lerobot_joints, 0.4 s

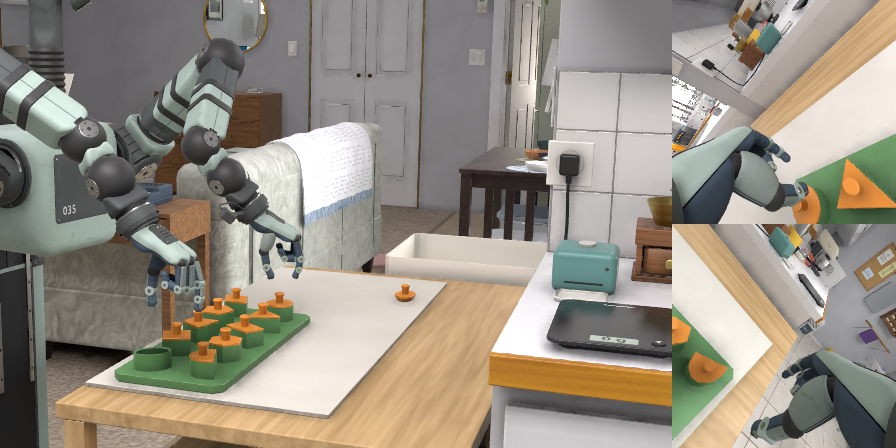R joints 153 30 11 113 18 -4 -30, 531 -260 918, 0 0 -100, 99 15 0, 42, tips 12 2 105, 12 76 106, 6 36 62, -8 34 55. L joints 135 3 47 114 66 1 40, 492 118 881, 2 4 -100, -85 -52 -4, 19, tips 12 -16 104, 13 -60 106, 6 -36 61, -9 -34 54. Torso joints 626. Base. Camera 1400 -1431 1305, -45 87 -18, 89 46 2
{"right_j1.pos": 152.8, "right_j2.pos": 29.7, "right_j3.pos": 10.9, "right_j4.pos": 112.7, "right_j5.pos": 17.9, "right_j6.pos": -3.6, "right_j7.pos": -29.9, "right_grip.pos": 52, "right_thumb_x.pos": 12.3, "right_thumb_y.pos": 1.7, "right_thumb_z.pos": 104.7, "right_index_x.pos": 12.4, "right_index_y.pos": 75.9, "right_index_z.pos": 105.8, "right_middle_x.pos": 5.5, "right_middle_y.pos": 36.3, "right_middle_z.pos": 62.4, "right_ring_x.pos": -8.2, "right_ring_y.pos": 33.9, "right_ring_z.pos": 55.0, "left_j1.pos": 134.8, "left_j2.pos": 3.2, "left_j3.pos": 46.9, "left_j4.pos": 113.8, "left_j5.pos": 66.3, "left_j6.pos": 1.0, "left_j7.pos": 40.3, "left_grip.pos": 24, "left_thumb_x.pos": 12.5, "left_thumb_y.pos": -16.4, "left_thumb_z.pos": 104.1, "left_index_x.pos": 12.8, "left_index_y.pos": -60.4, "left_index_z.pos": 105.5, "left_middle_x.pos": 5.6, "left_middle_y.pos": -36.3, "left_middle_z.pos": 60.9, "left_ring_x.pos": -8.5, "left_ring_y.pos": -33.9, "left_ring_z.pos": 54.0, "t1.pos": 626.2, "forward.pos": 0.0, "left.pos": 0.0, "turn_left.pos": 0.0}

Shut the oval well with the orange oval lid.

{"right_j1.pos": 152.8, "right_j2.pos": 29.7, "right_j3.pos": 10.9, "right_j4.pos": 112.7, "right_j5.pos": 17.9, "right_j6.pos": -3.6, "right_j7.pos": -29.9, "right_grip.pos": 52, "right_thumb_x.pos": 12.3, "right_thumb_y.pos": 1.8, "right_thumb_z.pos": 104.7, "right_index_x.pos": 12.4, "right_index_y.pos": 76.1, "right_index_z.pos": 105.8, "right_middle_x.pos": 5.5, "right_middle_y.pos": 36.3, "right_middle_z.pos": 62.5, "right_ring_x.pos": -8.0, "right_ring_y.pos": 33.6, "right_ring_z.pos": 54.9, "left_j1.pos": 138.1, "left_j2.pos": 24.4, "left_j3.pos": 36.0, "left_j4.pos": 114.7, "left_j5.pos": 56.6, "left_j6.pos": 9.5, "left_j7.pos": 13.4, "left_grip.pos": 22, "left_thumb_x.pos": 12.5, "left_thumb_y.pos": -17.7, "left_thumb_z.pos": 104.1, "left_index_x.pos": 12.8, "left_index_y.pos": -59.8, "left_index_z.pos": 104.7, "left_middle_x.pos": 5.6, "left_middle_y.pos": -36.4, "left_middle_z.pos": 62.2, "left_ring_x.pos": -8.5, "left_ring_y.pos": -34.0, "left_ring_z.pos": 55.5, "t1.pos": 626.1, "forward.pos": -0.1, "left.pos": 0.3, "turn_left.pos": 0.0}
